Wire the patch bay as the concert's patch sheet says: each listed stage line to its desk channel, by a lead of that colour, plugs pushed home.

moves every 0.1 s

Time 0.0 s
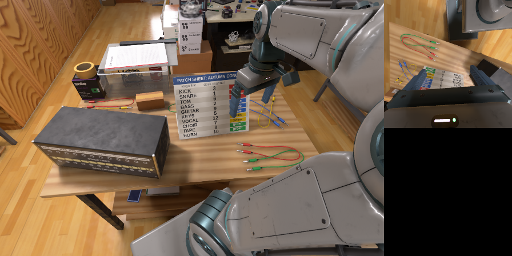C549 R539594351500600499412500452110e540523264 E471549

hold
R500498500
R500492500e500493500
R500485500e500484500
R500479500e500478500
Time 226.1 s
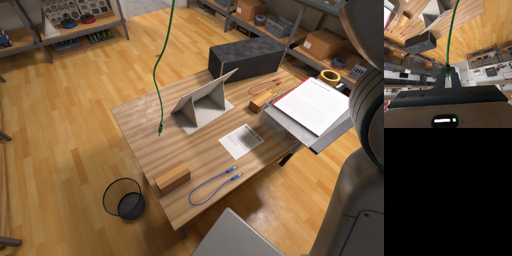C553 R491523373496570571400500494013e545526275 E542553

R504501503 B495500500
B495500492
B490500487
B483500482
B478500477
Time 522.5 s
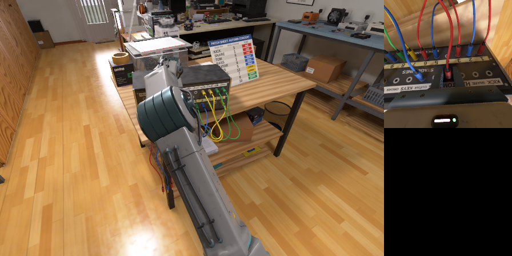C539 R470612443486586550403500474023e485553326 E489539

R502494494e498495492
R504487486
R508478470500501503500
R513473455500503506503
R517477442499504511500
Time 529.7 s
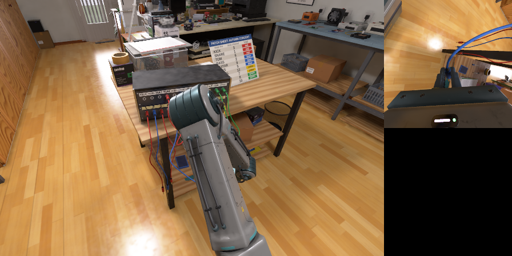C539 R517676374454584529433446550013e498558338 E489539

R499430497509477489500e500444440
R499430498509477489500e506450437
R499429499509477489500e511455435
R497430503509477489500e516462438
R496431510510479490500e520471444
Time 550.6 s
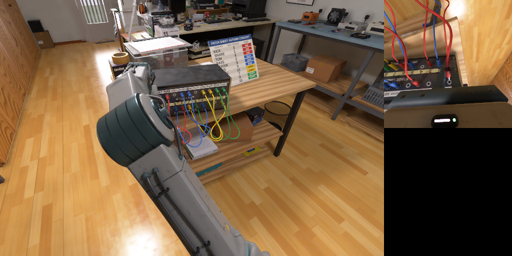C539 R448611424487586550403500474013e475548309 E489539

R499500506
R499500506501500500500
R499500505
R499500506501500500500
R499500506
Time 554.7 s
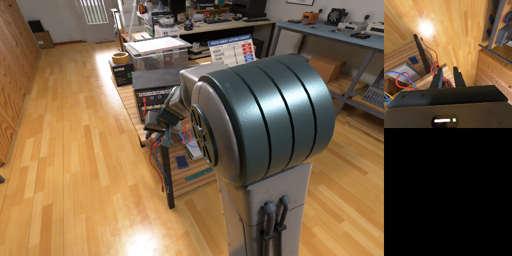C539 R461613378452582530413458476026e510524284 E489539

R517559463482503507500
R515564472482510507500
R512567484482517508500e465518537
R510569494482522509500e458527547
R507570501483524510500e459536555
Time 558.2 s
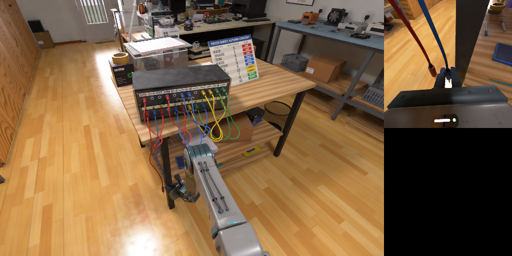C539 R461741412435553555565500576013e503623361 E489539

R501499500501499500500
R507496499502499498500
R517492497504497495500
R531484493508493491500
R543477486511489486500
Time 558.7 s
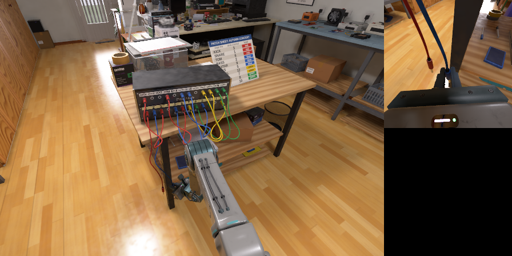C539 R471736410437555555558487580013e504618361 E489539

R547471475513483482500e494462497
R543470464513477479500
R534471455512471478500
R526472449510468479500
R518471447510467480500
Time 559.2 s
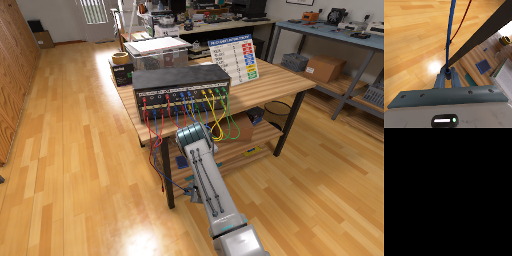C539 R490720388438568538506455589013e498598358 E489539

R514467449511466482500
R511459455512466482500e474459476
R510450463513467483500e473451469
R506441474513469485500e479444462
R504436483513472487500e487439456
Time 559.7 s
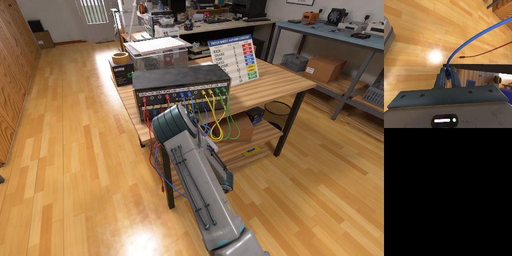C539 R495694369444580521445445562013e486574344 E489539

R503434491513475488500e495437451
R502432496512477490500e502439447
R501432498512477490500e509442443
R501432498512477490500e516445440
R501431498511477490500e523450438
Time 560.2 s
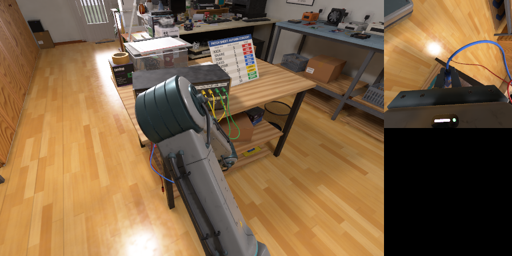C539 R496659367452586517417449520013e488543316 E489539

R501431500511477491500e529457439
R499432506512479492500e533466444
R498433513512481493500e534474453
R495436524513486495500e530482466
R492440534514490496500e521490479
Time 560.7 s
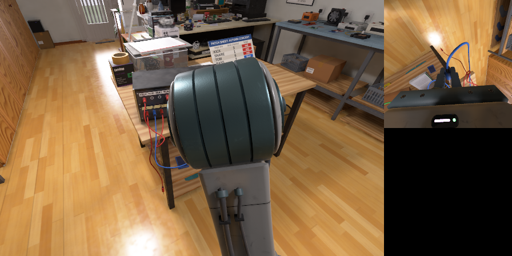C539 R495624374457587522410460481013e504526289 E489539

R488447545515495497500e507497491
R487453552516500498500e493502502
R485463559517502496500e478508512
R485472564517503493500e468514521
R484487568514504490500e459523531
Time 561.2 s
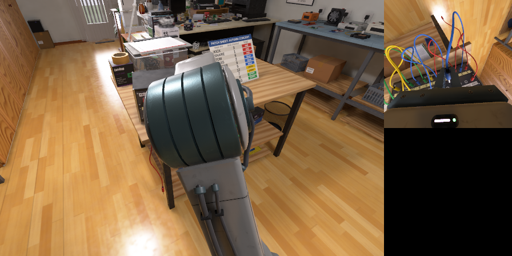C539 R489605400464583543408474472013e498528292 E489539

R485499568511504488500e455531539
R486512563508503487500e458537542
R488518555505501487500e465538541
R492517540503501490500e476531532
R495512525502501494500e486521520
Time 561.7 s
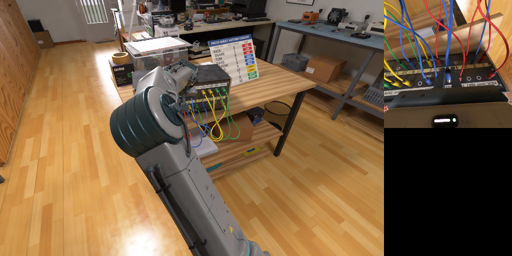C539 R482610431485583554403499474013e479546311 E489539

R498506511
hold
hold
hold
hold
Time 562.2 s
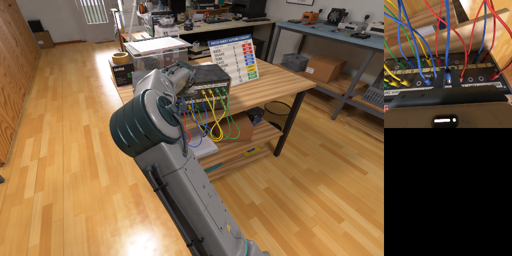C539 R482611432485582555403500474013e478548314 E489539

hold
hold
hold
hold
hold
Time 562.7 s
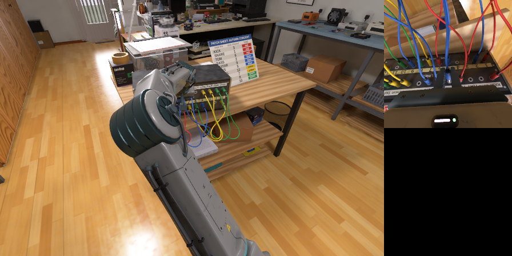C539 R482611432485583555403500474013e478548314 E489539

hold
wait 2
R500500501
R499501503499500500500
R499502505
R499502506
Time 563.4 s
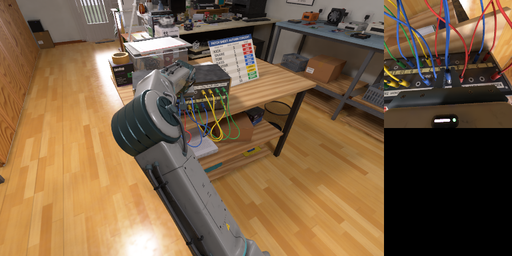C539 R482611434486583554403500474013e478549315 E489539

R498502505
R497502505
R498502505499500500500
R499501505
R499500505
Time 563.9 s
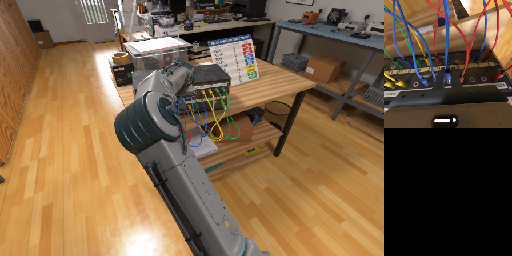C539 R481612437486584553403500474013e477552318 E489539

R498500506
R498500506
R499500506
R499498506
R498498508
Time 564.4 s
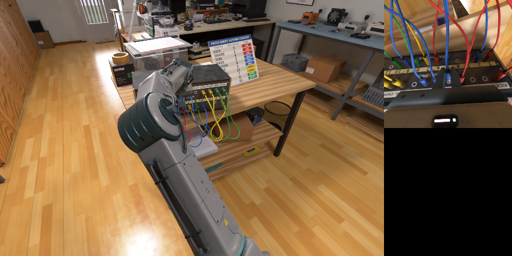C539 R480613439486585551403500474013e477554321 E489539

R497498510
R497498509
R498497507
R498497508
R498498507
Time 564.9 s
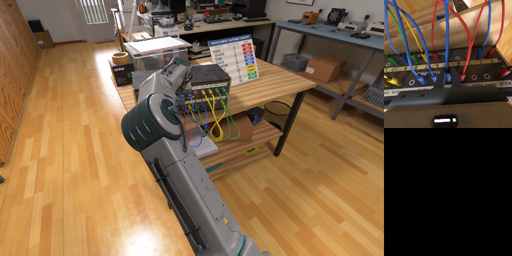C539 R479613442486585552403500474013e478556324 E489539

R498498508
R497498510
R496498511
R496498511
R497498509
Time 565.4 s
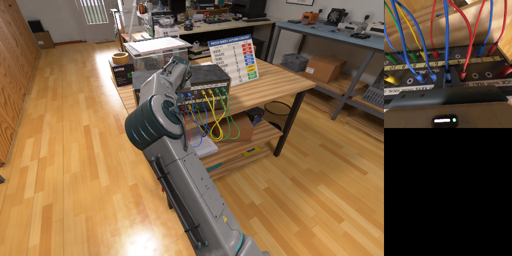C539 R478613445486585551403500475013e478558326 E489539

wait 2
R498498505
R498498505503500500500
R498498506504500500500
R498498506504500501500
hold
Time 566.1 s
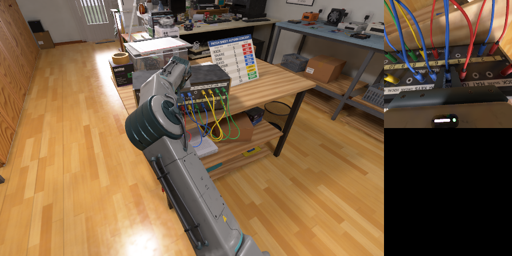C539 R478613445486584552403500475013e478558327 E489539

hold
R498498504503500501510
R499498503
R499498502
R499497501
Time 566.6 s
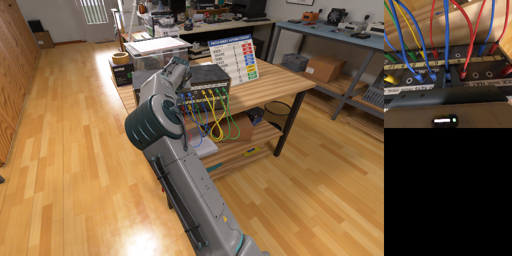C539 R478613445486584553403500475013e478558326 E489539

R501492496503500501500
R503485487503500501511e498486483
R507478469502500503500e501473468
R510476455501500506500e509462456
R514478442499501512500e522454448
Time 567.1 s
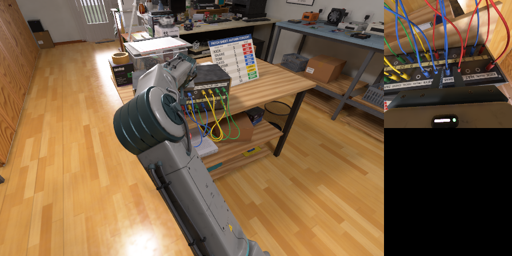C539 R481603431481581555403494475024e479547314 E489539

R514486434497501515503e535453446
R512498430493500517500e544458450
R511509430490498517500e548466458
R508523433487497515500e543476470
R505535436484496513500e532486483
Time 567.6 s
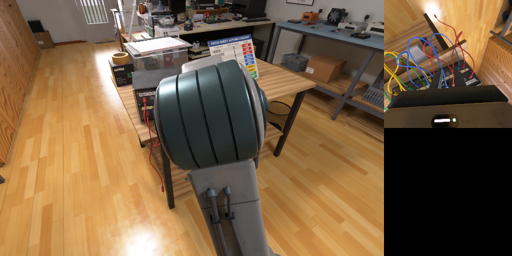C539 R486607395456579543410463477027e501527290 E489539

R503545442482496510500e515495496
R501552448481498508500e499502508
R499559457481502507500e483509520
R497564467481507507500e471517532
R494567480482513508500e464527544
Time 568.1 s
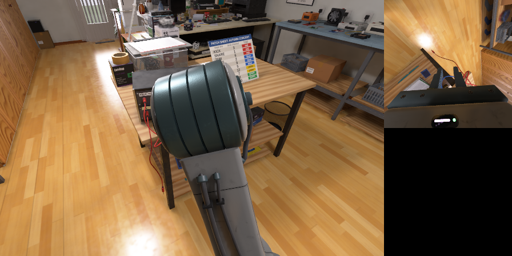C539 R486633373445581521416446492027e499529296 E489539

R492568490482518509500e463535552
R491569497482521510500e467543556
R491569500482522511500e473549557
R490569501482522510500e479554555
R490569502481521510500e485557552
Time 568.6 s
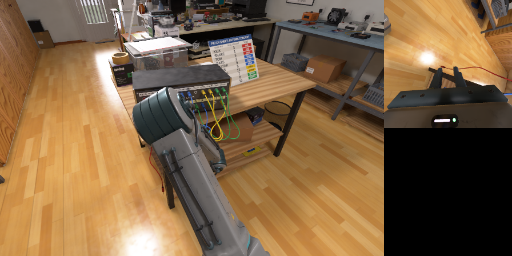C539 R481674371437576516436437545027e483553324 E489539

R489569503481521510500e491561549
R489568505480523511500e497562545
R487566510480525512500e504562541
R485565516479527513500e509562536
R483560525479530514500
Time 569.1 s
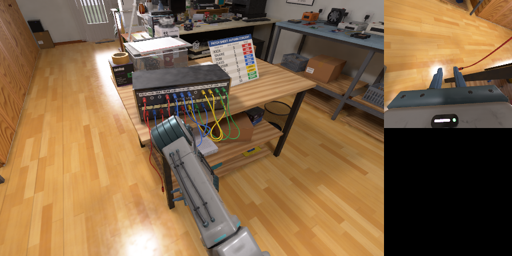C539 R474709376429567520480453586027e483585348 E489539

R482553532480531515500
R481546538482532516500
R481541542483533516500
R481536543484532517500
R483532540486528516500e516540509
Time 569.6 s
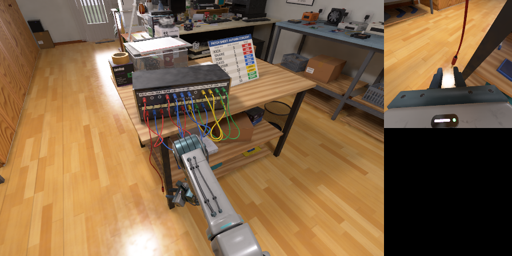C539 R466731394427556540537483591027e494611358 E489539

R488523531490521512500
R492514520495513508500
R495505511498507504500
hold
hold
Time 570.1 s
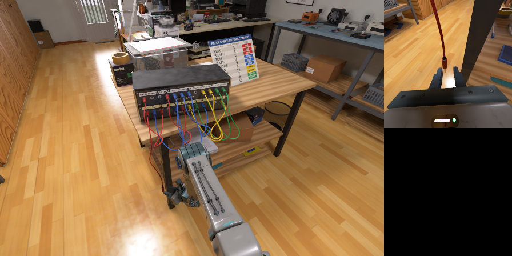C539 R462738403430551550558498582027e498621360 E489539

hold
R495498499500499500513
R490497499
R487497503
R488498506
R489500507499500499500
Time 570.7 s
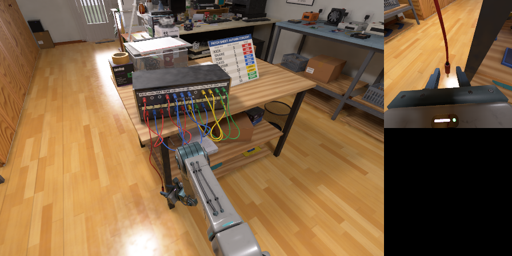C539 R458737404430551550557498582040e496620359 E489539

R491500505
R494500504
R497500503499500500460
R499500501
R501499500
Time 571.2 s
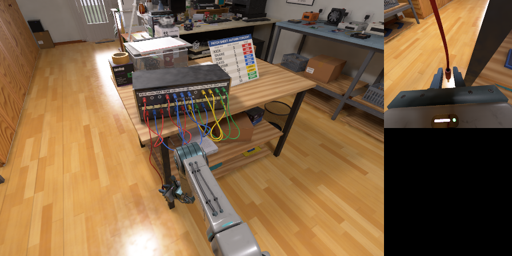C539 R454737406430553549557499582013e495620359 E489539

R508496499502499498500
R518491498504497495500
R533481493508493490500
R544472488512488486500e498466498
R546462480515480483500e493458494
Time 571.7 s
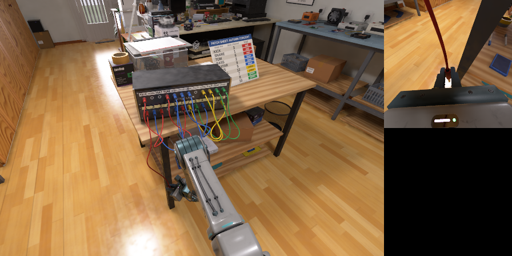C539 R467730403433556548548483586013e495610359 E489539

R541456472515474481500e490453490
R530452466514469481500
R520451462513465482500
R513451461513463483500
R510450461513463485500e483452472
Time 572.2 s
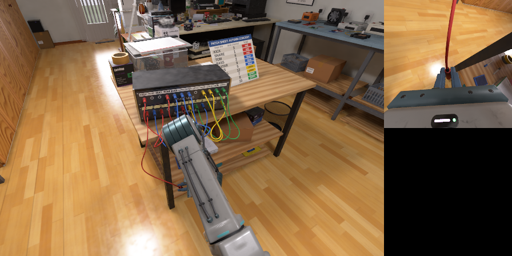C539 R482705386433569526486453587013e489585350 E489539

R509446464514463486500e484450466
R509441468515464486500e488445460
R507436475515466487500e494441453
R506433481515468488500e500441448
R504431488515471489500e507443444
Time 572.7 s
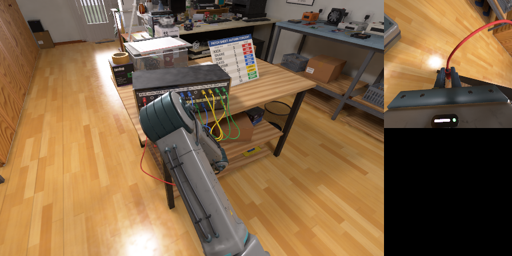C539 R486674371441581507430445546013e484555328 E489539

R503429493515474491500e514447442
R502428497514477492500e520453442
R501428500513478492500e526459443
R498428504513481493500e530465447
R496429509513485495500e533472453
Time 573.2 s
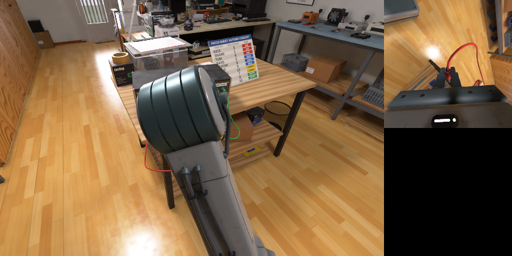C539 R487636370452587506413451499013e495532298 E489539

R492430515513490497500e534478461
R490431520514494498500e533484468
R487432525515499499500e530488475
R485435529515502500500
R480442536516504498500
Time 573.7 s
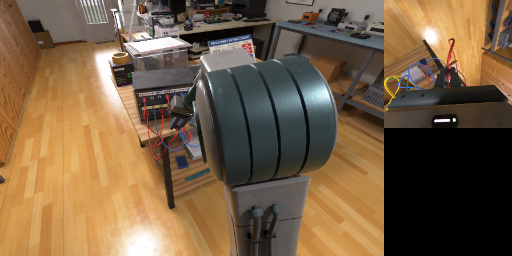C539 R481600381454586524411458480013e511523283 E489539

R476452543516505495500
R469474549514504491500
R465498554511503488500e434525528
R464521555508501486500e431535537
R467535552506499485500
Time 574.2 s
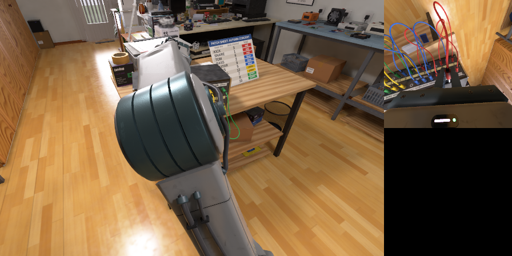C539 R466591406471585545405480478013e488533292 E489539

R474543547504498486500
R480544541502498488500
R488536529501498491500
R494525517500498494500
R498512507
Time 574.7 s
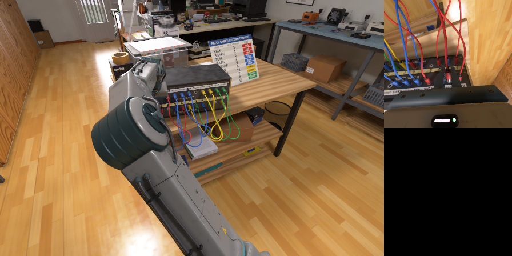C539 R456609425487587547404500474013e472550309 E489539

R500505502
hold
hold
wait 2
R500501502
R500502505501500500500
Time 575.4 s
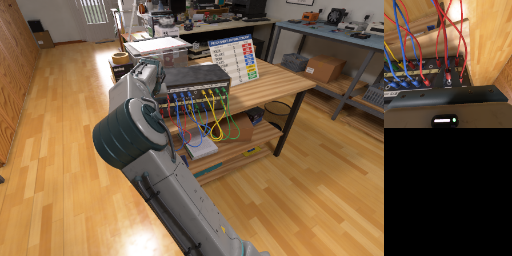C539 R456610425487587547404500473013e472551310 E489539

R499502506
R499502506501500500500
R499502505
R499502505501500500500
R499501506
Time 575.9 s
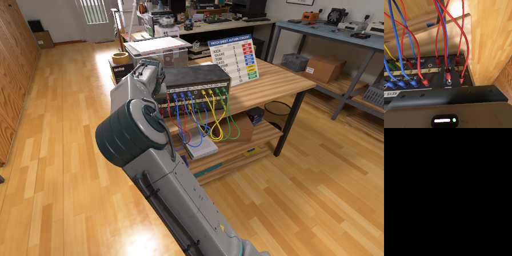C539 R456612428487587548404500473013e471552312 E489539

R499500506
R499500506
R499499505
R498500506
R498500506
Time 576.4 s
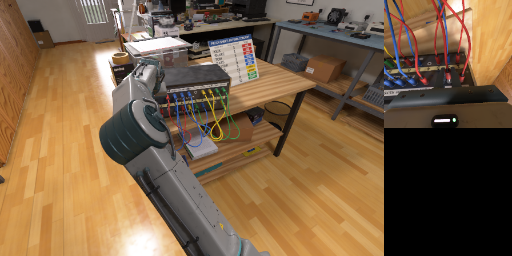C539 R455612431487587548404500474013e471554315 E489539

R498500507
R498499507
R498499506
R498498507
R498499507
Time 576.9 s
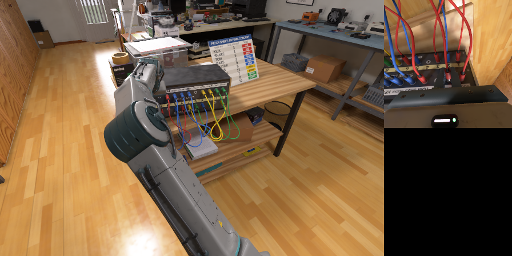C539 R454612434487587548404501474013e471557318 E489539

R498499507501500501500e498506505
R498498507
R497499508
R497499510
R497499510
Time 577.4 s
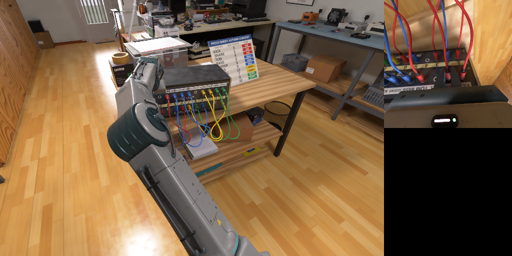C539 R453612437487587547403500474013e471560321 E489539

R498499507
hold
hold
R499498504
R498498504
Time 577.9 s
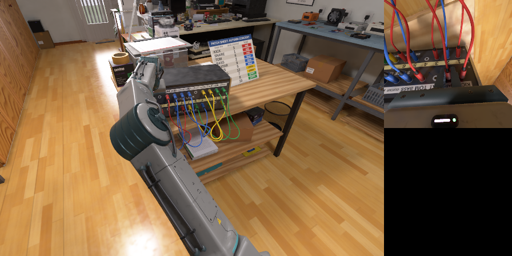C539 R453612438487587547403500474013e471560323 E489539

R498498505
R498498506503500501500
hold
hold
R499498503502499500510
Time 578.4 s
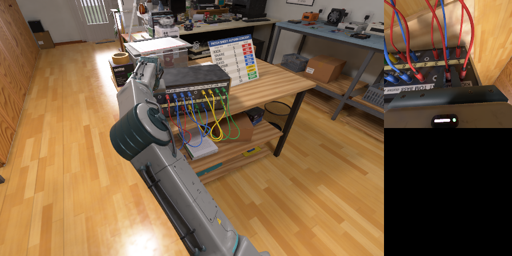C539 R453612438487587548403500474013e471561323 E489539

R499499501502499500511
hold
R500499498501500501500
R502494495501500501500
R505488489501500500508
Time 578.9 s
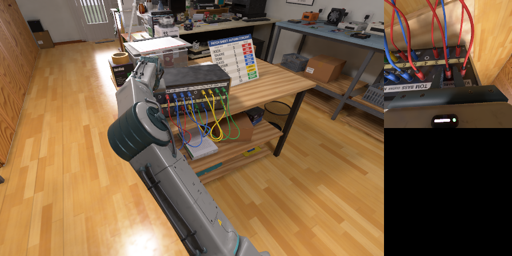C539 R453610437486586549404500473031e471559321 E489539

R511479480
R520472471500500500524
R534470466499500500500
R546473465499500499527e521465466
R553477465498500499500e525467467
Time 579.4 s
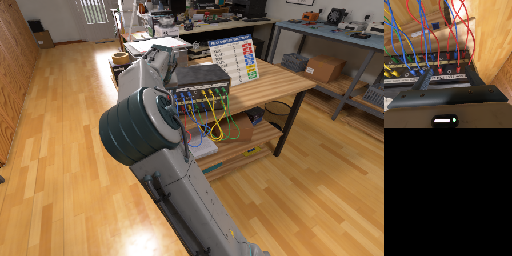C539 R469597421487586549404500473083e478543306 E489539

R554479466498500499521e530470469
R551481469e531474473
R544484474498500499507e528480477
R531489481e520486485
R520493489e513492491
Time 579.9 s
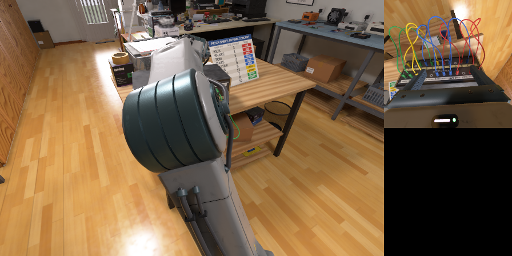C539 R491588407487587547404500473110e493531292 E489539

R509497495e505497496
R503499498
R500500500
hold
R501500501500500500493
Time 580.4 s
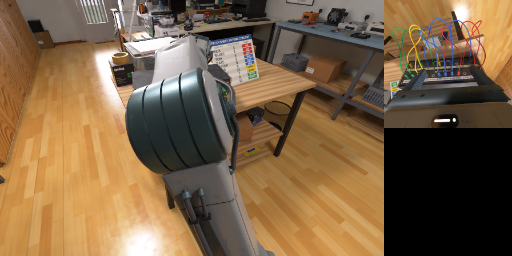C539 R492588407487587547404501473108e494530291 E489539

R501502505499500500500
R502505511498500500479
R504510521497500499500
R506514530497501499469
R509520541496501499500
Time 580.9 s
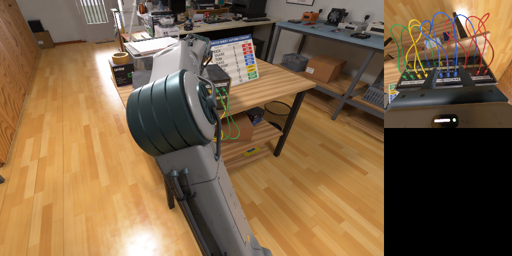C539 R494592415488589544404500473053e490535301 E489539

R510522546495500499477
R510522544496500499500
R508518536497500499493
R505511525498500500500e502523531
R503507516498500500500e501516520
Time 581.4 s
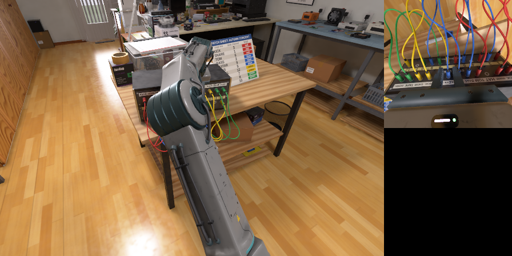C539 R498602435490593536403500474022e490549326 E489539

R501503507
hold
hold
hold
R500503501
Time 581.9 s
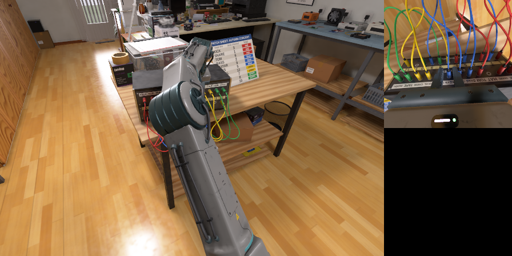C539 R499603437490593536404500474022e490551328 E489539

R500508503
R499516506500501500500
R497521509
R497525510
R497527511
